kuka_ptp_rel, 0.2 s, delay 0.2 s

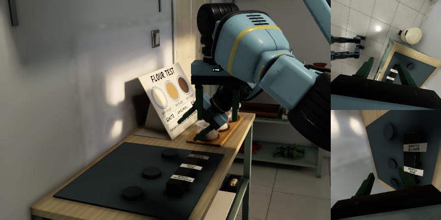R joints 139 27 -97 104 56 -81 -7, 639 -101 968, 73 -6 -68, -68 1 -73, 66. L joints 156 35 -88 81 -65 114 142, 517 219 1122, 0 0 -100, 100 0 0, 66. Torso joints 307. Base. Camera 441 1009 1370, 23 -93 -28, -97 -23 -3

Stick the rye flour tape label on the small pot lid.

R: PTP_REL {A1 0.04, A2 -0.07, A3 0.01, A4 0.03, A5 0.01, A6 -0.08, A7 0.05}
L: PTP_REL {A1 0.02, A2 0.12, A3 0.02, A4 0.12, A5 0.02, A6 0.00, A7 0.01}
